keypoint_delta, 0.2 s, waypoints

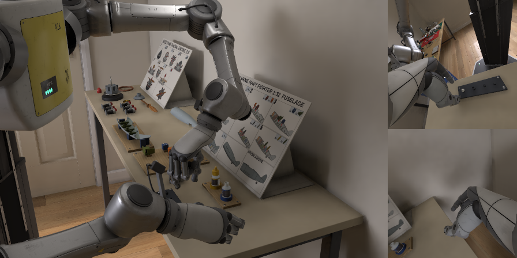R 59 497 713, 38 58 73, 89 -1 -46, 28, tips 14 20 134, 17 82 135, 6 47 80, -11 43 71. L -29 494 890, 0 100 3, 77 -2 63, 22, tips 14 -24 134, 16 -77 136, 6 -46 80, -11 -43 71. Base. Camera 597, -1 37 93, 100 2 0

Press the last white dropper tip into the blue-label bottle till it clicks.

R500500500496500502504500498t500499500i500500500m500500500r500500500 L493515493485500502515499489t499500500i500500500m500500500r500500500 B500500500
